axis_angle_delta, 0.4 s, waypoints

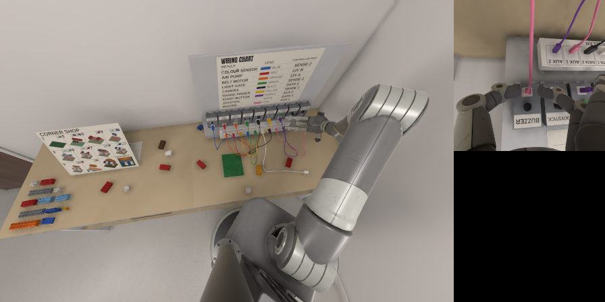R 770 133 181, 51 60 -61, -73 68 7, 28, tips 0 -27 158, 30 124 157, 0 24 160, -30 125 157. Base. Head 33 62. Camera -5 192 923, 39 26 -88, 54 -84 0

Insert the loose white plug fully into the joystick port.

position: -7.7 -6.1 5.4; rotation: -0.02 0.05 -1.00 9.9; gripper: 2.8; thumb: 0.0 0.0 0.0; index: 0.0 0.0 0.0; middle: 0.0 -0.1 0.0
base: 0.0 0.0 0.0
